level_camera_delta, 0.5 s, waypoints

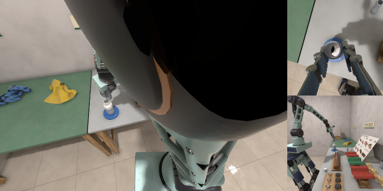R -204 468 402, -29 90 31, 73 0 69, 31. Base. Camera 691, 0 78 63, 100 0 0

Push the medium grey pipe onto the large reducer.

R478511493500496501469
